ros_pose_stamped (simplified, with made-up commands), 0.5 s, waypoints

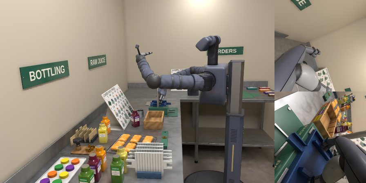R 502 -107 911, 39 12 -91, -28 96 1, 82, tips 16 -2 124, 24 95 125, 6 95 126, -10 43 55, -22 42 51. L 585 -17 1339, -24 -95 18, -95 27 17, 96, tips 15 12 123, 24 -105 124, 6 -106 125, -10 -40 66, -21 -39 60. Base. Camera -156 1631 1414, 44 -87 -21, -90 -44 -5
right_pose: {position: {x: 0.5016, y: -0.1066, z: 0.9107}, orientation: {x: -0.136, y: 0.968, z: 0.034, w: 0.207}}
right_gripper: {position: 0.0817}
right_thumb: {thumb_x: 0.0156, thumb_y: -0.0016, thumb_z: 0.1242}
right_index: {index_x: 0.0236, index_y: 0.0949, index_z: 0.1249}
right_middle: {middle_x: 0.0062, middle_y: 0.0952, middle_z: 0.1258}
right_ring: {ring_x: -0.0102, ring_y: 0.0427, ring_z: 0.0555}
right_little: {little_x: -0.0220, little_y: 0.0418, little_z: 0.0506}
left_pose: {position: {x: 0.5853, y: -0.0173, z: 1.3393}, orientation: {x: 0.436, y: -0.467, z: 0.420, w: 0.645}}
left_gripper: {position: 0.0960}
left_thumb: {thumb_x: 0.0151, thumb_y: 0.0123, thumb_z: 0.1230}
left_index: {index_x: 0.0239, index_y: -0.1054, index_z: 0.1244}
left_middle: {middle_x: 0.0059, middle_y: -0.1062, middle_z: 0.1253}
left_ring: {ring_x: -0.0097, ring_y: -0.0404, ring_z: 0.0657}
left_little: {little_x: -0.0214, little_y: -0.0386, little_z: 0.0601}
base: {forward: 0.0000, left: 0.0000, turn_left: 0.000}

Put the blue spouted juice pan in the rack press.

right_pose: {position: {x: 0.5010, y: -0.1065, z: 0.9117}, orientation: {x: -0.136, y: 0.968, z: 0.035, w: 0.207}}
right_gripper: {position: 0.0667}
right_thumb: {thumb_x: 0.0171, thumb_y: 0.0388, thumb_z: 0.1212}
right_index: {index_x: 0.0222, index_y: 0.0727, index_z: 0.1249}
right_middle: {middle_x: 0.0056, middle_y: 0.0756, middle_z: 0.1242}
right_ring: {ring_x: -0.0103, ring_y: 0.0429, ring_z: 0.0552}
right_little: {little_x: -0.0216, little_y: 0.0418, little_z: 0.0507}
left_pose: {position: {x: 0.6359, y: 0.1610, z: 1.3768}, orientation: {x: 0.310, y: -0.064, z: 0.560, w: 0.766}}
left_thumb: {thumb_x: 0.0150, thumb_y: 0.0120, thumb_z: 0.1231}
left_index: {index_x: 0.0231, index_y: -0.1056, index_z: 0.1242}
left_ring: {ring_x: -0.0098, ring_y: -0.0405, ring_z: 0.0656}
left_little: {little_x: -0.0213, little_y: -0.0390, little_z: 0.0599}
